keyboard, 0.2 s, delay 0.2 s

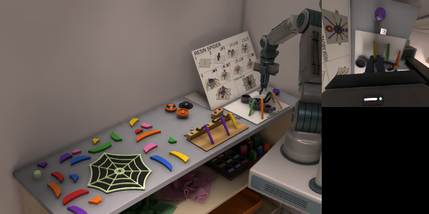R 506 1010 1981, 0 100 0, 84 0 -55, 8. Base. Camera 1108, 0 50 87, 100 0 0

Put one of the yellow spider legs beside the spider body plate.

> f3 x8
